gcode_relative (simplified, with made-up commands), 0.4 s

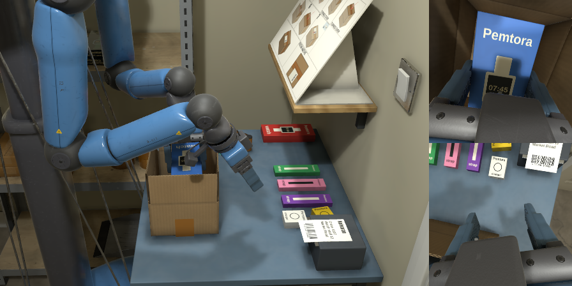R 429 -194 196, 47 17 -87, 34 -94 0, 70. L 279 -85 151, 5 -23 -97, -100 -3 -4, 78. Base. Camera 311 -1073 834, 4 85 -53, 100 -4 1

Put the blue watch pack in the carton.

T2 G91 G1 X-3.4 Y-8.9 Z-94.4 A-0.4 B1.7 C-2.5 S68.5
